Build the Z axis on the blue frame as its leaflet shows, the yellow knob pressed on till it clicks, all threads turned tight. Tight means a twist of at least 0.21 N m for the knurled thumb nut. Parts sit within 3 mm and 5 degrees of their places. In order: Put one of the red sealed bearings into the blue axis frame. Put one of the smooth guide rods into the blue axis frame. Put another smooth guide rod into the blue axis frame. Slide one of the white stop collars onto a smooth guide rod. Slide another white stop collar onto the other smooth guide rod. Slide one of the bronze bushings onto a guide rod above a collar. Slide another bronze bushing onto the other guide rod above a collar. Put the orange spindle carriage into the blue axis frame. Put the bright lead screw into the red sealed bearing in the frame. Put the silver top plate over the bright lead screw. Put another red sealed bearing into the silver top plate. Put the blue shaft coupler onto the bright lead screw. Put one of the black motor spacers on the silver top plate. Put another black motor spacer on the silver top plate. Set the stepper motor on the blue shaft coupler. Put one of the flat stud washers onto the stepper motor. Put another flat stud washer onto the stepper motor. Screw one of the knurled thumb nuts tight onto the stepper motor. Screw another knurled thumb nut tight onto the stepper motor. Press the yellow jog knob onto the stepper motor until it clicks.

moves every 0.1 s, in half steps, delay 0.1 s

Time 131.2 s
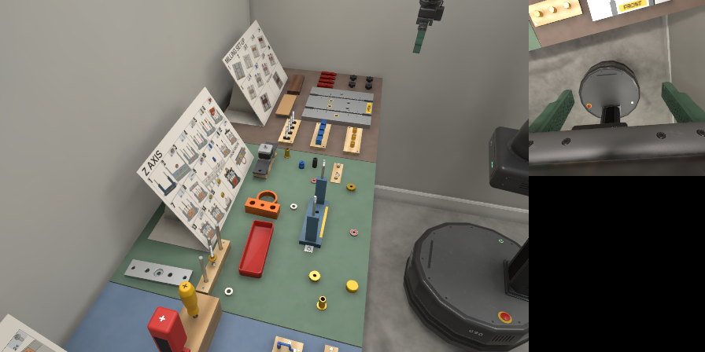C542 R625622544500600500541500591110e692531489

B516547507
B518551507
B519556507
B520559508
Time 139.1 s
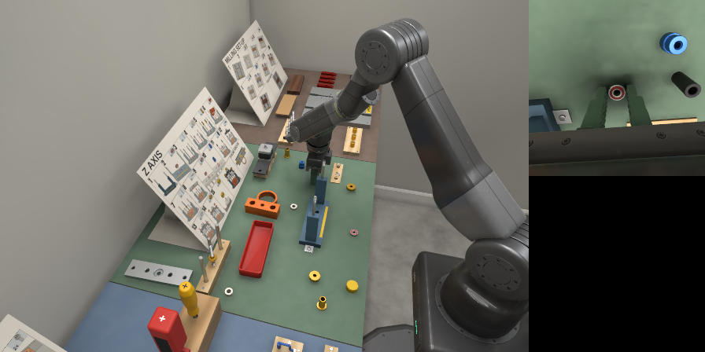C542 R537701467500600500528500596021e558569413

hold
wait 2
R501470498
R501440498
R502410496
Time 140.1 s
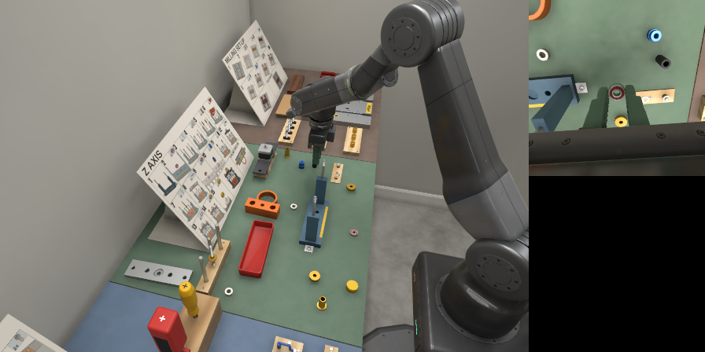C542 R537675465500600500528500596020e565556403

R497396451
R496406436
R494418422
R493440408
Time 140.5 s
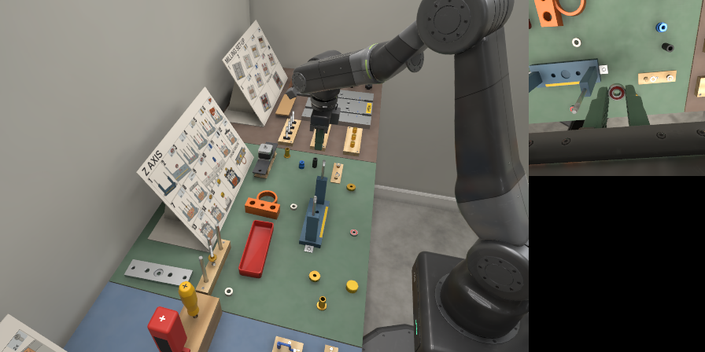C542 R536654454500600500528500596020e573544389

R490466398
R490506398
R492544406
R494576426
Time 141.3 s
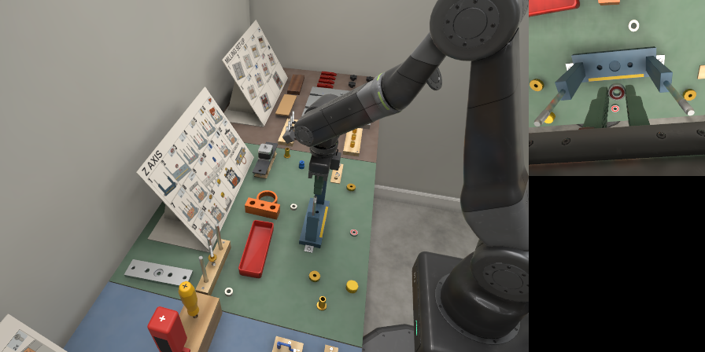C542 R533671423500600500528500596020e570540376

R500604494
R501586498
R501562498
R503530497
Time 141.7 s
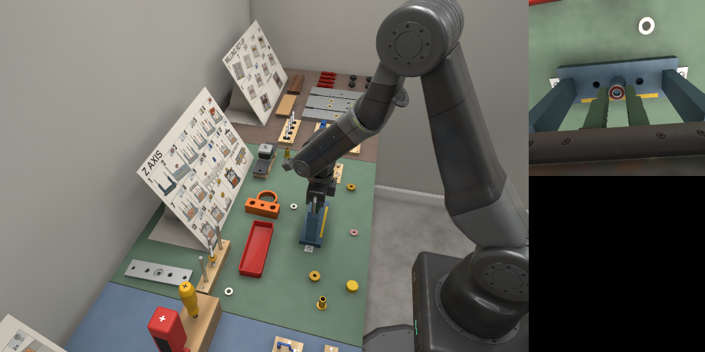C542 R533692422500600500528500596020e557550385

R503508497
hold
hold
R500502500
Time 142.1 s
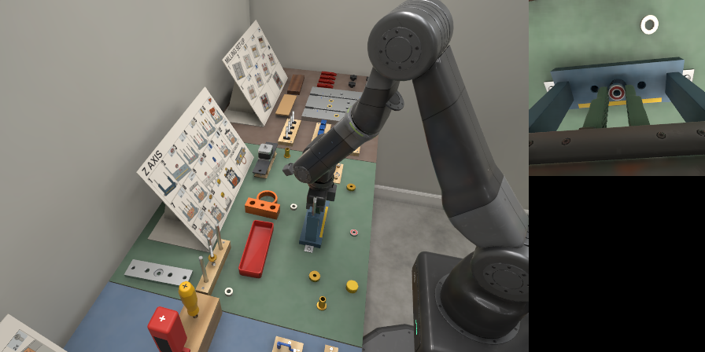C542 R533694422500600500528500596020e554553387

R502508501
R503512499
R503512499
R501510498
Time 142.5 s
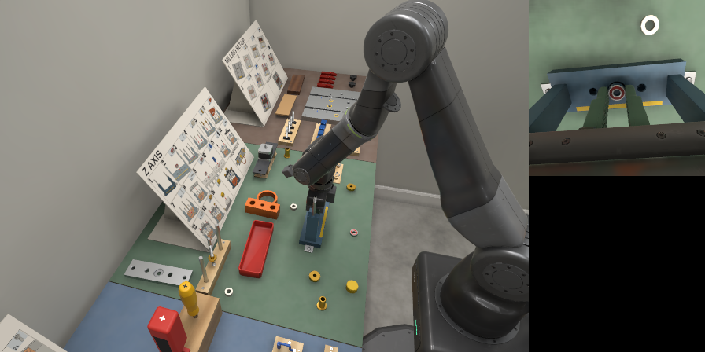C542 R533696422500600500528500596020e553554388

R501508498
R501506498
R501504498
hold
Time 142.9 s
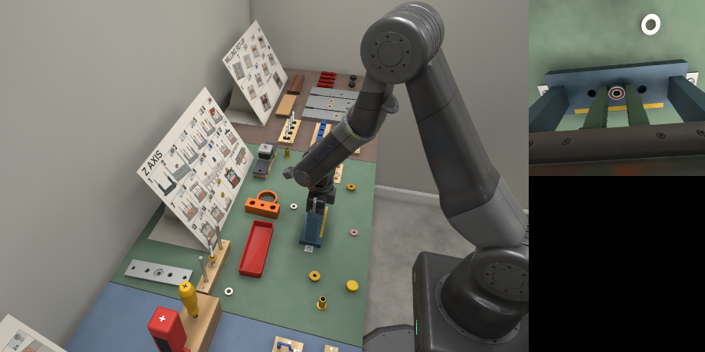C542 R533698423500600500528500596020e552555388

hold
R501502498500500500510
hold
hold
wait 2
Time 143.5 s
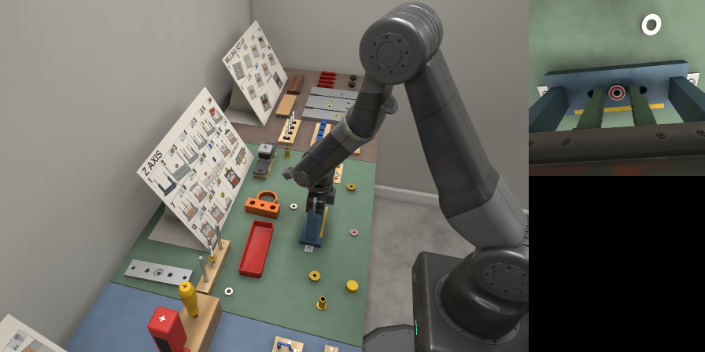C542 R533698422500600500528500596030e552555388

hold
R501468498
R501436498
R501408498
R501398498
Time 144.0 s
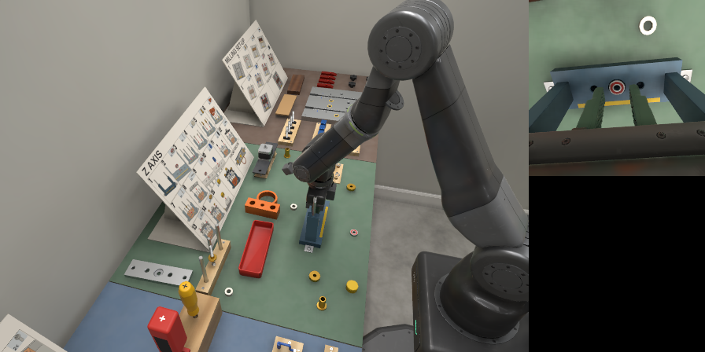C542 R533692422500600500528500596030e556551385

R495396496
R486404492
R460420481
R432438470
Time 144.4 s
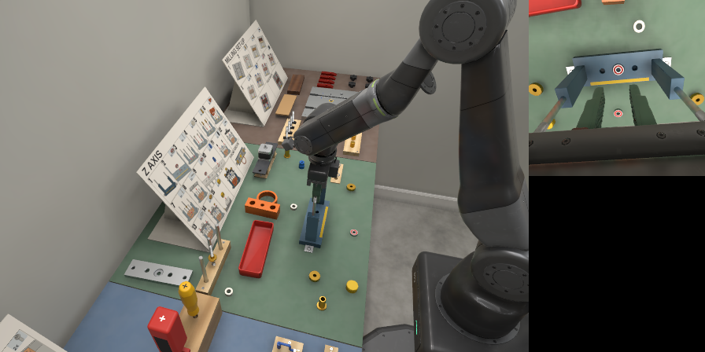C542 R532670422500600500528500596030e569541375

R413454464
R404464460
R402474459
R401482457
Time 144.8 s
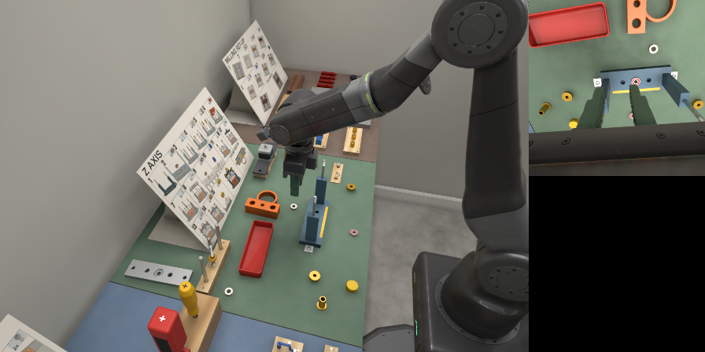C542 R514659415500600500528500596030e567540369

R401488457
R400492458
R400498458
R400504458
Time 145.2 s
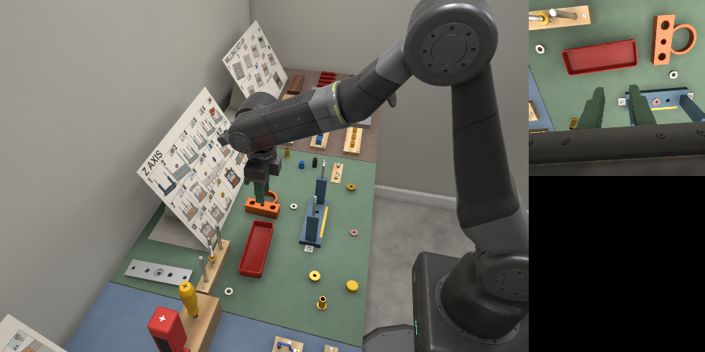C542 R493657406501600500528500596030e556544366

R403510457
R410516460
R432524471
R458526482
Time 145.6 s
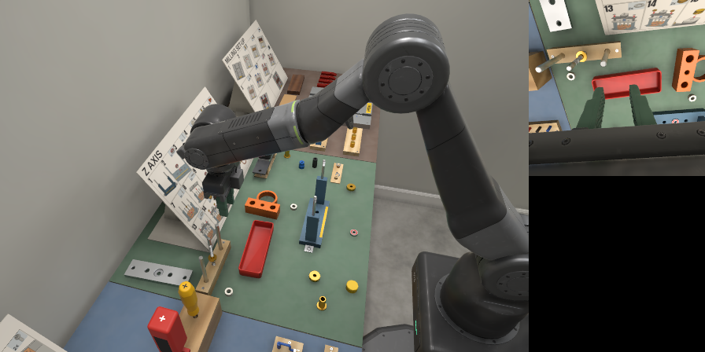C542 R472659398501600500528500596030e543553363

R482516492
R495506496
hold
hold
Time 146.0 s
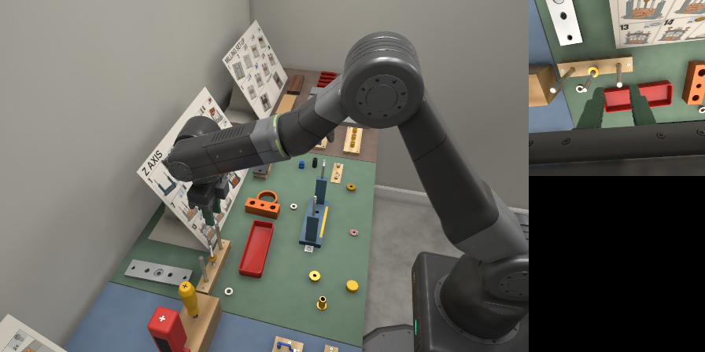C542 R466663395500600500528500596030e538557362

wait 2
R504498502
hold
R504498502
hold
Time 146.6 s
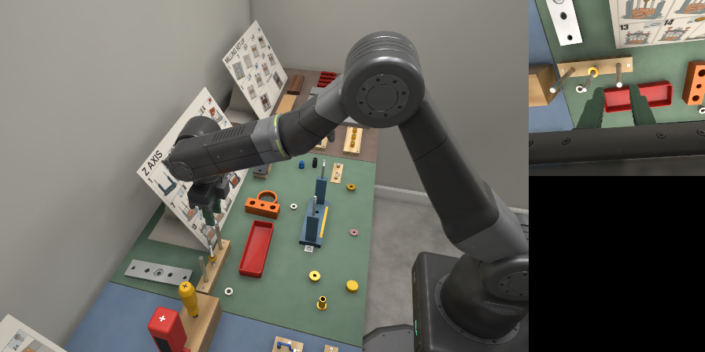C542 R466663395500600500528500596030e539557362

hold
hold
R504514502
R506530502
R506546502
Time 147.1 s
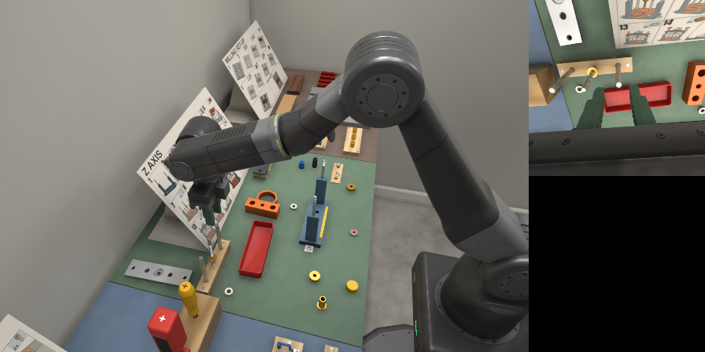C542 R466664396500600500528500596030e538557363

R504548502
R504538502
R503524499
R503512499
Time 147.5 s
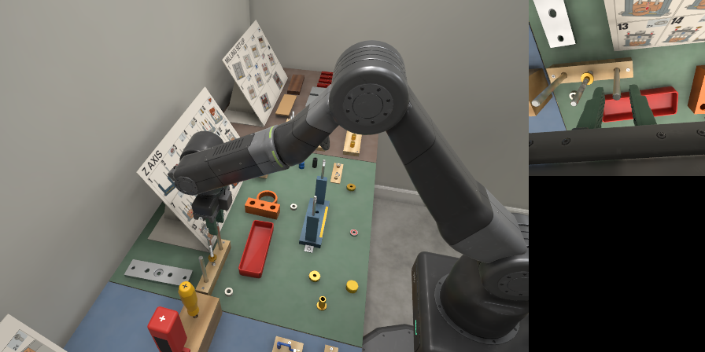C542 R467673396500600500528500596030e535560364

hold
hold
hold
R502498501502500501469
hold
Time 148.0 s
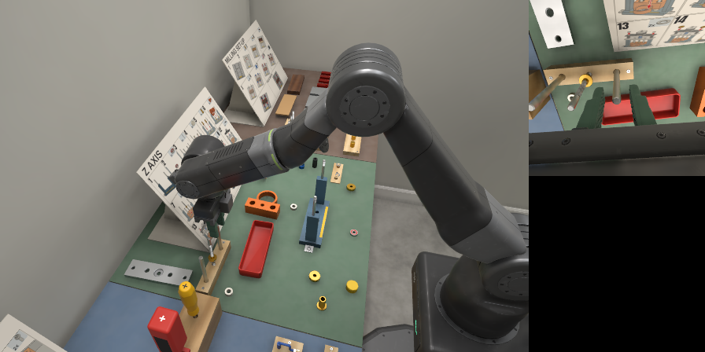C542 R467675396500600500528500596030e534561364

R501498498
hold
hold
hold
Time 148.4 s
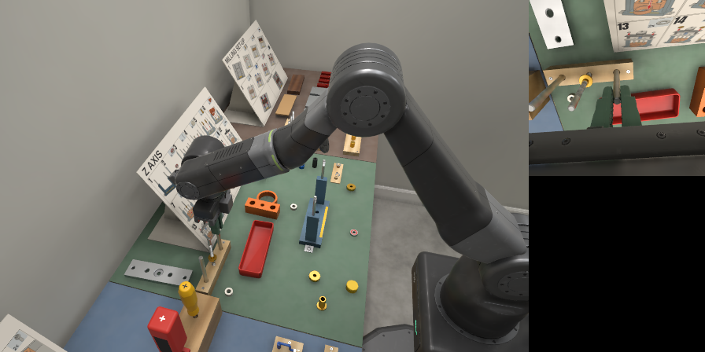C542 R467675396500600501528499596009e534561364

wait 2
R502474501
R504450502
R510440508
R519450523
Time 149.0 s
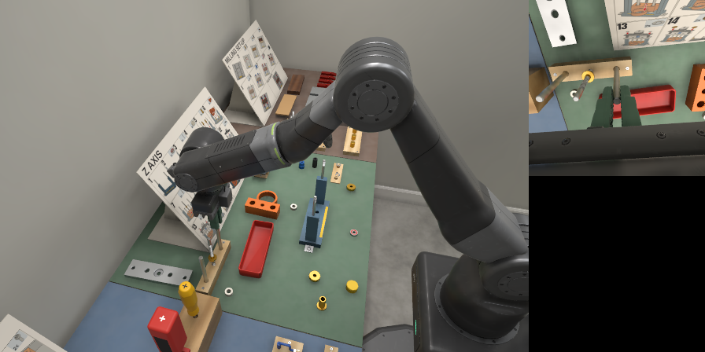C542 R467669396500600500528500596009e536559363

R537460546
R560470564
R577478569
R588486565
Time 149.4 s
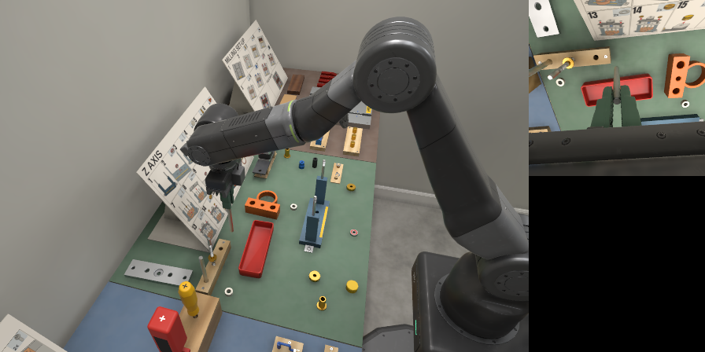C542 R476661407500600500528500596009e543553367

R595492553
R600496542
R604500531
R606504521
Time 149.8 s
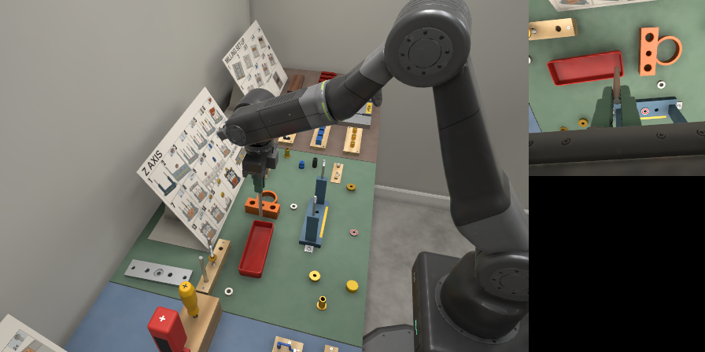C542 R496660417499600500528500596009e554547371

R608510506
R606514495
R602520484
R592526478
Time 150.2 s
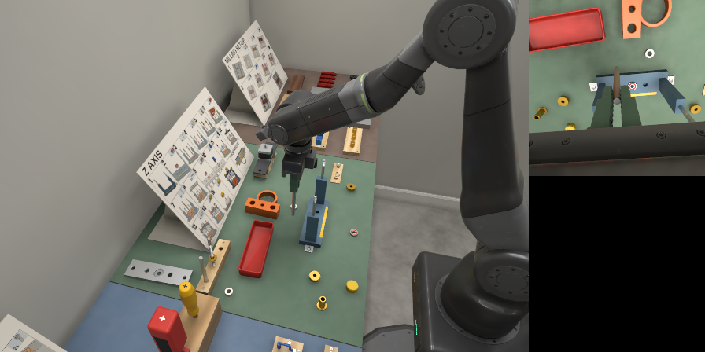C542 R519663418499600501528500596009e566541371

R565532479
R536532487
R514522493
hold
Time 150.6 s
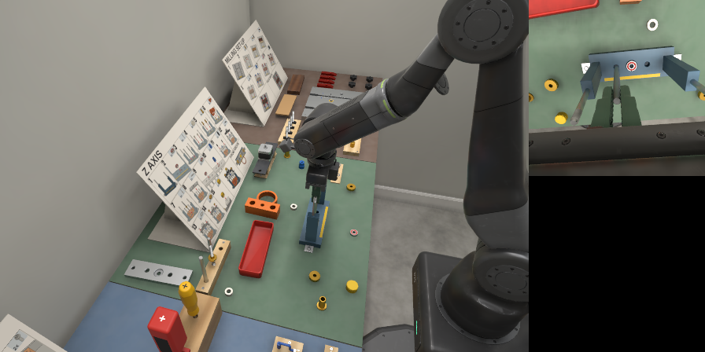C542 R531669415500600501528500596009e570539371

hold
hold
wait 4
R500504500
R500510500
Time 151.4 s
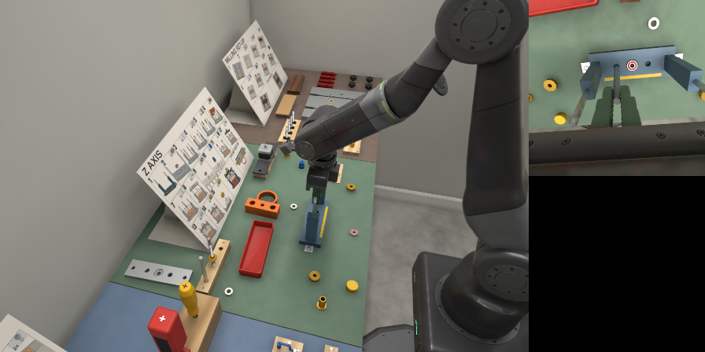C542 R531670415500600501528499596009e570539371

R501516498
R501520498
R501520498
R501516498
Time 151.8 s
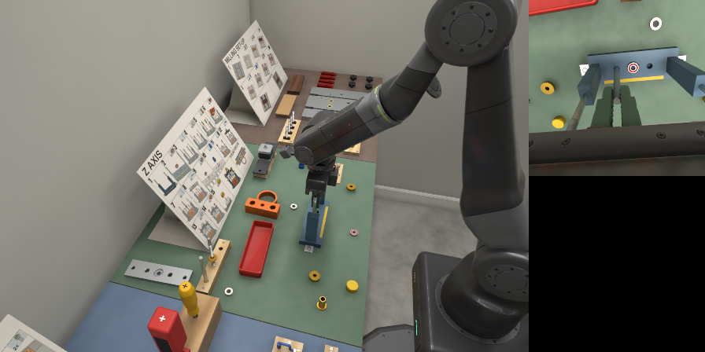C542 R531674415500600500528500596009e567540373

R503508499
hold
hold
R501500498500500500510
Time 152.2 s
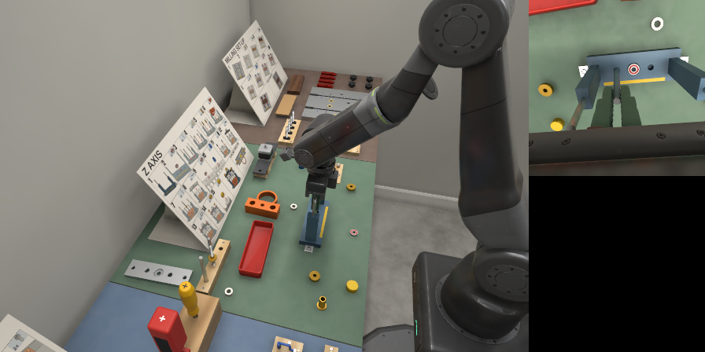C542 R531675415500600500528500596009e566541374

R501500498500500500509
hold
hold
hold
hold
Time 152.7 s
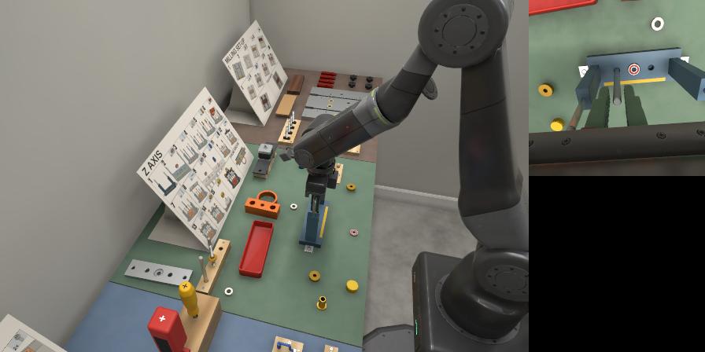C542 R531675415500600500528500596018e566541374

hold
hold
R502470501500500500512
R502436501
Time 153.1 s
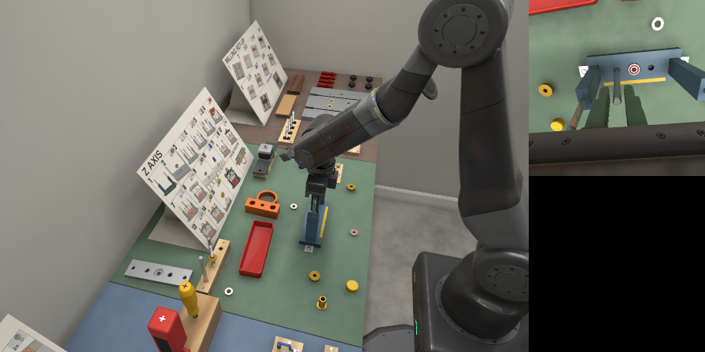C542 R531675415500600500528500596018e566541374

R501408498
R498396495
R486394488
R472398480
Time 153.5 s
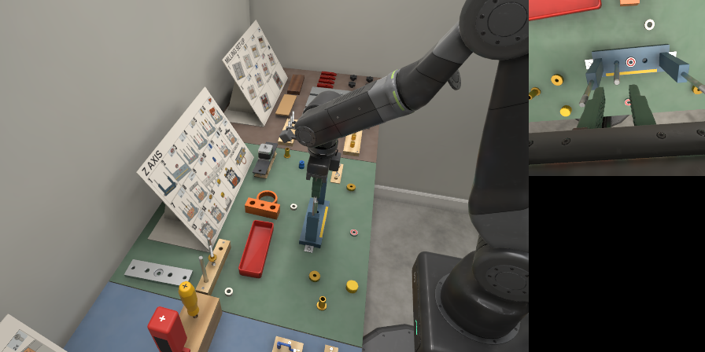C542 R530658415500600500528500596030e577535367

R448414468
R432432456
R418454448
R411472443
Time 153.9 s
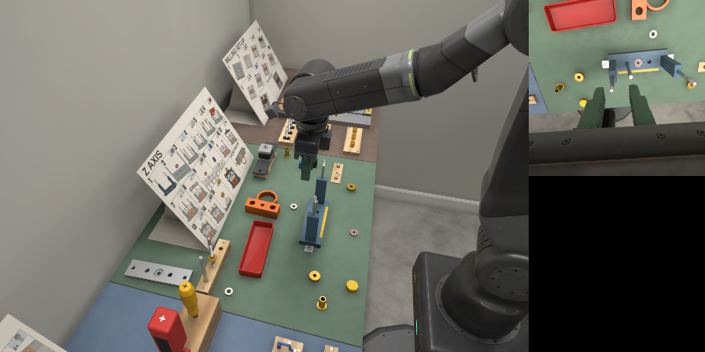C542 R520640409500600501528500596030e583533360

R407486442
R407496442
R407506442
R407514442
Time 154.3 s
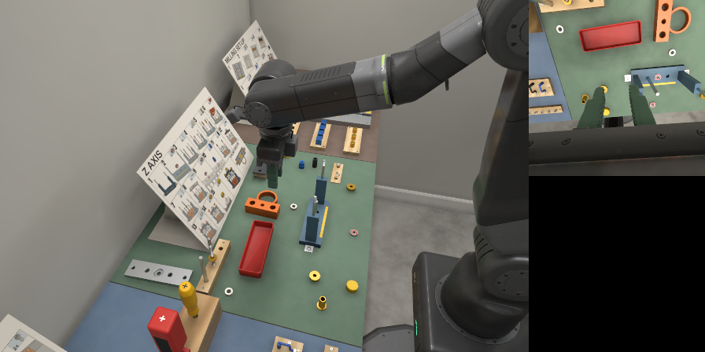C542 R501636397500600501528499596030e573535357

R409518443
R411524443
R411530443
R412536446
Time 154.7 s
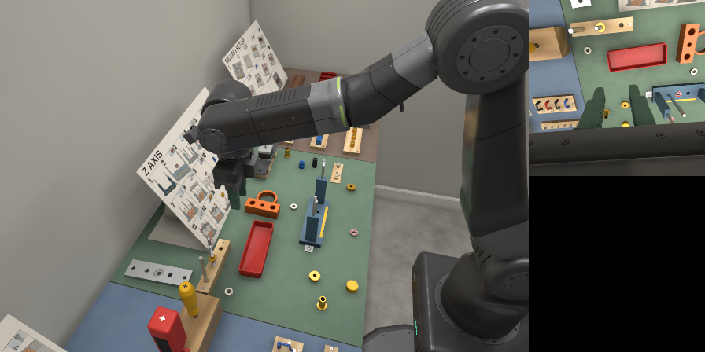C542 R481640384501600501528499596030e559541355

R418542448
R426550454
R450558468
R476562484
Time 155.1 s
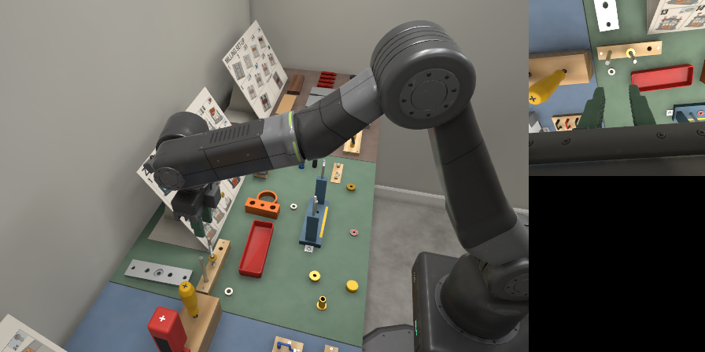C542 R463649373501600501528499596030e544551351

R493558495
R500550500
R502530501
hold
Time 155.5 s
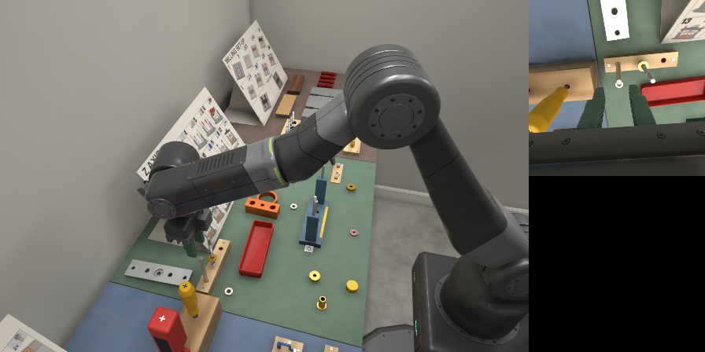C542 R459661371500600500528500596030e537557351

hold
hold
R502500501
R504500502
R504500502
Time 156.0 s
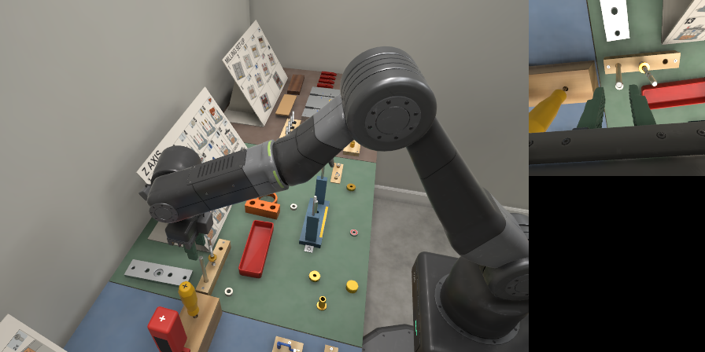C542 R459663371500600500528500596030e537557351

hold
hold
R504514502
R506530502
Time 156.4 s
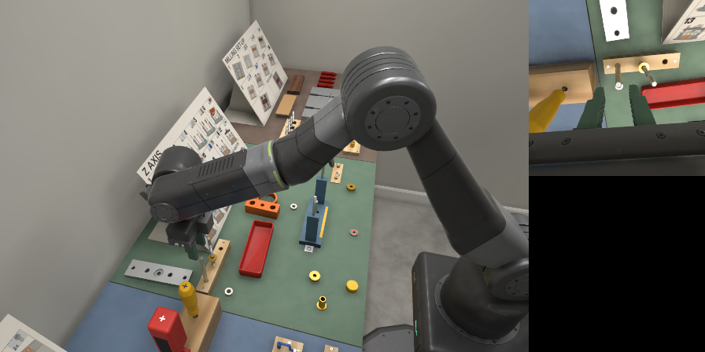C542 R459663371500600500528500596030e537557351

R506544502
R506548502
R504538502
R502524501
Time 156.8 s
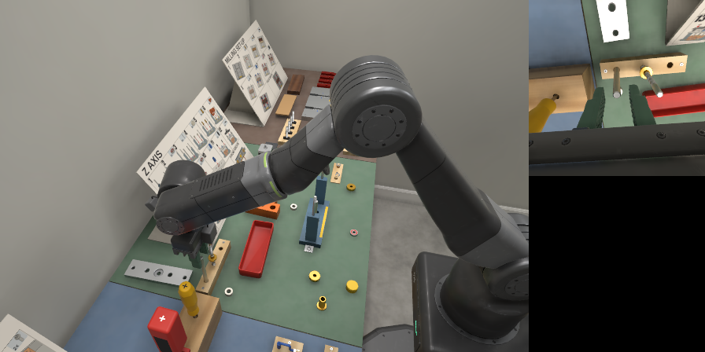C542 R460673372500600500528500596030e533560351

R502510501
hold
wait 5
R503498499
hold
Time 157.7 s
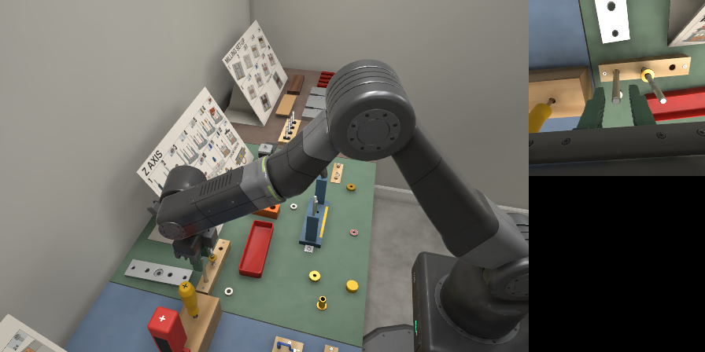C542 R460675372500600500528500596030e532561351

hold
hold
R502498501500500500470
hold
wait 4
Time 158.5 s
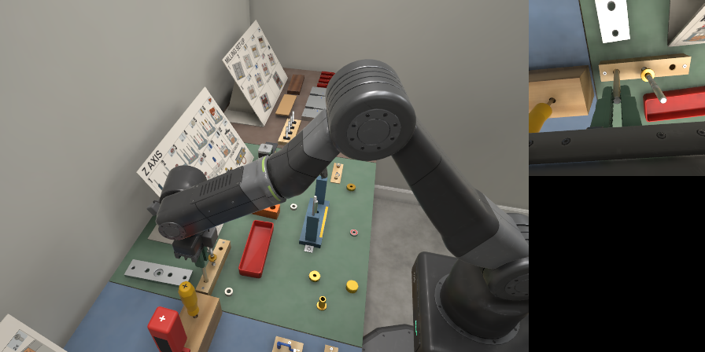C542 R460675372500600500528500596009e532561351

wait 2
R502472501
R502444501
R504414502
R507398503
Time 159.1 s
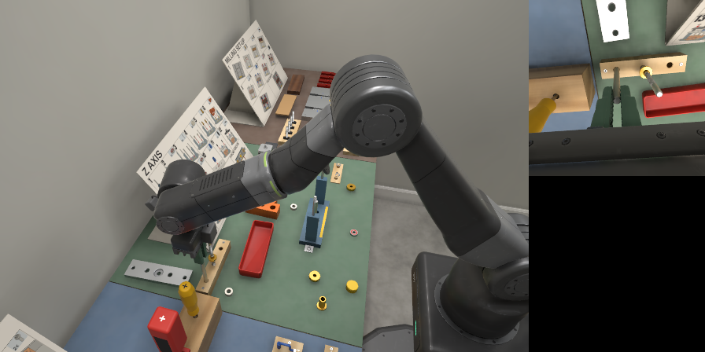C542 R460669372500600500528500596009e534559351

R513390510
R524394516
R536402528
R549410538
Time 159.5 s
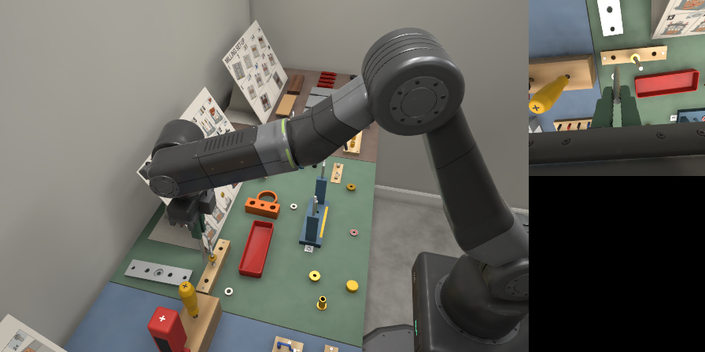C542 R463648374500600500528500596009e544550351

R564430548
R576450558
R583474565
R587492567
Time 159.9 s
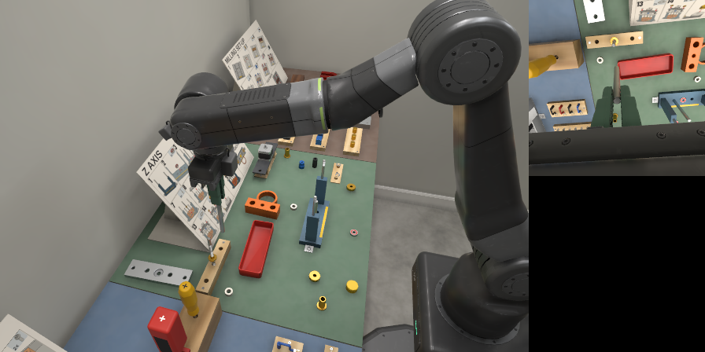C542 R475633384500600500528500596009e558542355

R587508567
R585518566
R584530563
R584536563
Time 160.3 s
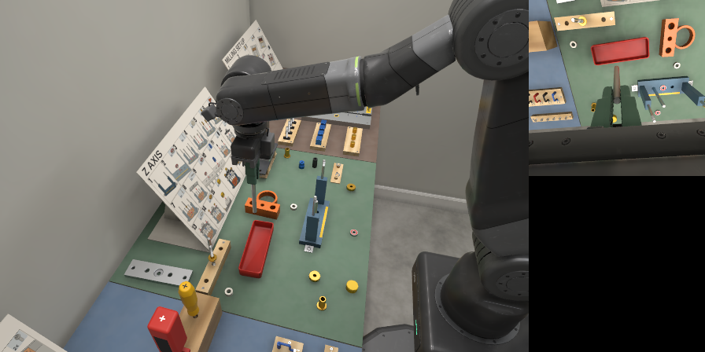C542 R493634398500600500528500596009e569537359

R583542561
R579546559
R578550558
R576554558
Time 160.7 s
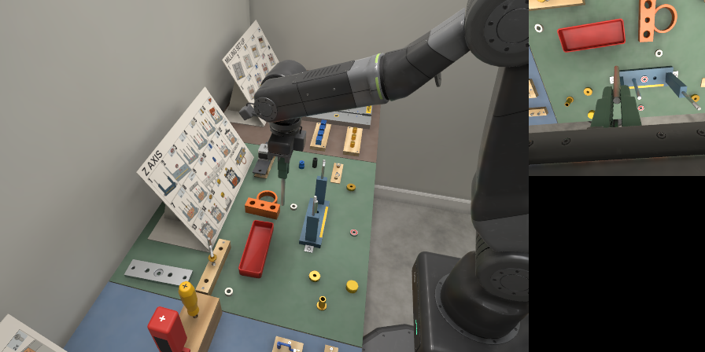C542 R510643411500600500528500596009e574536363

R573558554
R571562553
R566566549
R560566542
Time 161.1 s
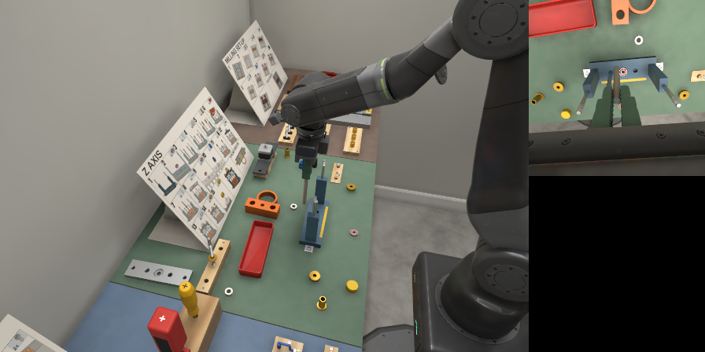C542 R526655423500600500528500596009e574537371

R542558530
R524546516
R509528504
hold
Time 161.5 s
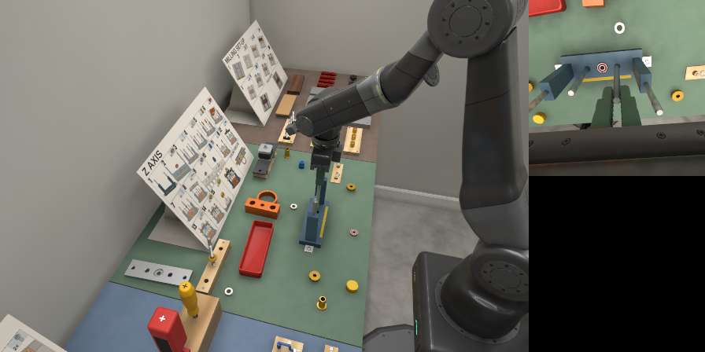C542 R535668430500600500528500596009e571541379

hold
hold
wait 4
R501504498
R502510496
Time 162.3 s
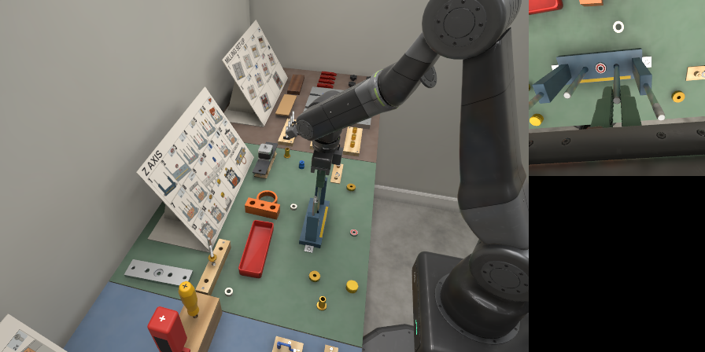C542 R535670430500600500528500596009e570541380

R502516496
R501518498
R501518498
R501516498
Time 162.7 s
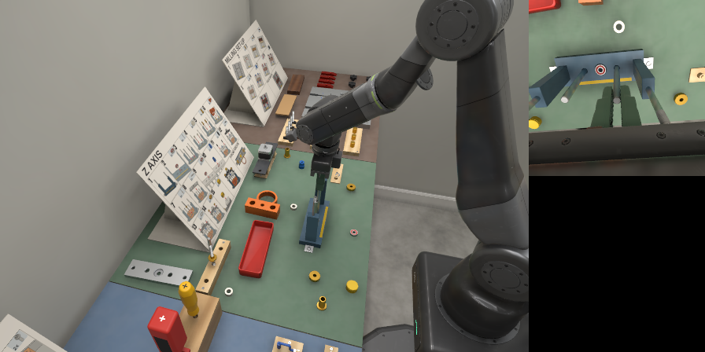C542 R535673430500600500528500596009e568543381

hold
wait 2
R501500498500500500510
R501500498500500500509
hold
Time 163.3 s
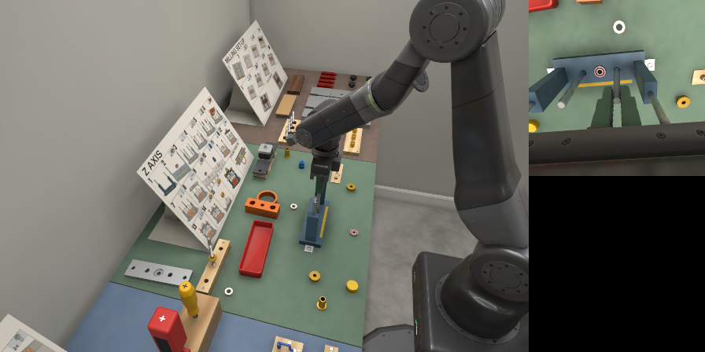C542 R535675430500600500528500596009e567544382

hold
hold
hold
hold
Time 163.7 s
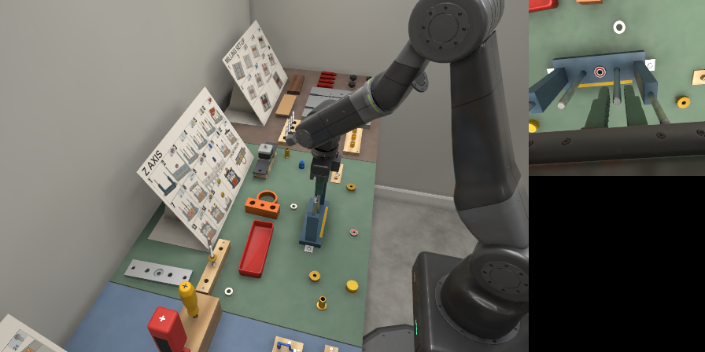C542 R535675430500600500528500596018e567544382

hold
hold
R501474498500500500514
R498454499
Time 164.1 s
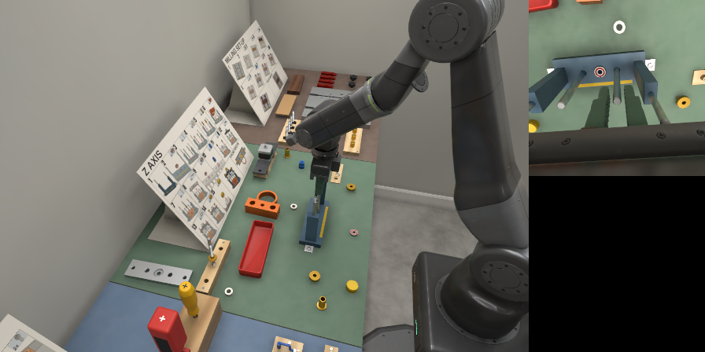C542 R535675430500600500528500596018e567544382

R485462505499496493500
R468488515495494481500
R449526524490488461500
R439556527487484447500
